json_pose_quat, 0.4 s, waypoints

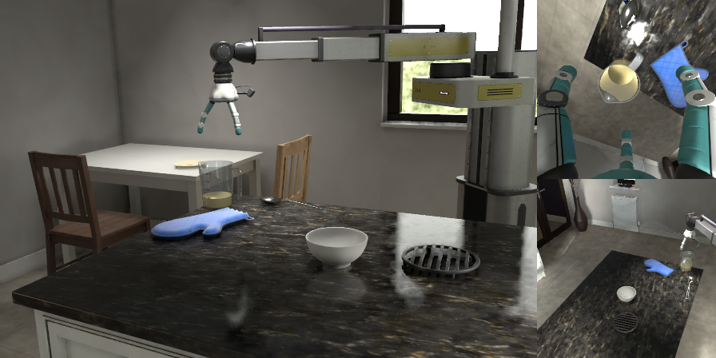R 882 -32 266, 0 0 -100, 67 74 0, 142, tips 0 -82 147, 71 41 147, -71 41 147. Camera 1269 1739 509, -28 -93 -23, -96 29 -3
{"arm": {"position": [0.882, -0.032, 0.266], "rotation": [0.000, 0.360, 0.933, 0.000], "gripper": 0.142, "thumb": [0.000, -0.082, 0.147], "index": [0.071, 0.041, 0.147], "middle": [-0.071, 0.041, 0.147]}}

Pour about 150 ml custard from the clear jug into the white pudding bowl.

{"arm": {"position": [0.910, -0.063, 0.266], "rotation": [0.001, 0.378, 0.926, -0.002]}}
